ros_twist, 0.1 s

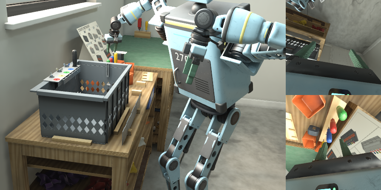R 61 -790 227, -6 -33 -94, 99 -14 -2, 40. L 367 249 383, 16 -13 -98, 62 78 0, 110. Base. Camera 1143 991 703, -57 -74 -36, -80 60 5

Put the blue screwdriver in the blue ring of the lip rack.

right_twist: {linear: {x: -0.061, y: -0.035, z: -0.122}, angular: {x: -0.01, y: 0.02, z: -0.07}}
right_gripper: {position: 0.040}
left_twist: {linear: {x: 0.000, y: 0.000, z: 0.000}, angular: {x: 0.00, y: 0.00, z: 0.00}}
left_gripper: {position: 0.110}
cmd_vel: {linear: {x: 0.000, y: 0.000}, angular: {z: 0.00}}
